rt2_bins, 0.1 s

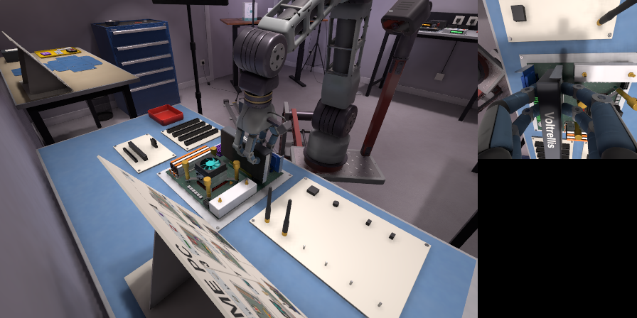R 655 -279 93, -12 -1 -99, 76 -64 -9, 25, tips 18 -29 145, 18 11 143, -18 11 143, -18 -29 146. Base. Camera 1157 -263 439, -81 -9 -59, -11 99 -1

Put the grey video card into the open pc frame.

0 127 127 128 131 126 128 235 128 128 128 128 128 128 128 128 128 128 128 128 128 128 128
